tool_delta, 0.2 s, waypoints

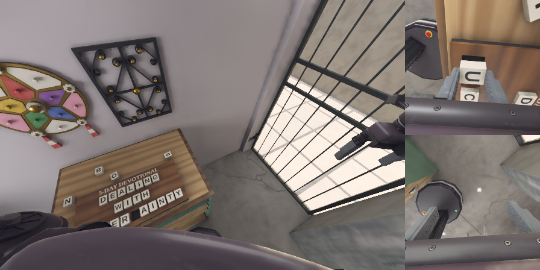R 467 345 203, 0 100 0, 99 0 -16, 110. L -482 648 24, 19 98 9, -44 0 90, 39. Base. Camera 725, 0 76 65, 100 0 0

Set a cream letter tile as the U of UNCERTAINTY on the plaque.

R499500500500500500500 L504500519500500499490 B500500500
